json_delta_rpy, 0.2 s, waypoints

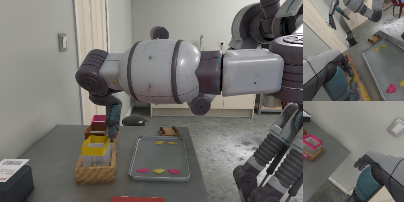R 667 -189 209, 0 0 -100, 100 0 0, 119, tips 21 -14 152, 30 130 154, 6 130 155. L 758 280 119, -1 -3 -100, 5 100 -3, 7, tips 24 -38 133, 27 -74 135, 9 -55 81. Base. Camera 713 1006 418, -10 -96 -26, -99 10 0

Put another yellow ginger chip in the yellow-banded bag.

{"right": {"position": {"x": 0.0, "y": 0.1, "z": 0.1}, "rotation": {"roll": 0.1, "pitch": 0.0, "yaw": 0.0}}, "left": {"position": {"x": 47.1, "y": 18.2, "z": 8.0}, "rotation": {"roll": 0.6, "pitch": -0.3, "yaw": 0.1}, "grip": 0.00, "thumb": {"thumb_x": 0.5, "thumb_y": -3.3, "thumb_z": -1.2}, "index": {"index_x": 0.4, "index_y": 2.8, "index_z": -1.2}, "middle": {"middle_x": 0.0, "middle_y": 0.5, "middle_z": 0.3}}, "base": {"forward": 0.0, "left": -0.1, "turn_left": 0.0}}
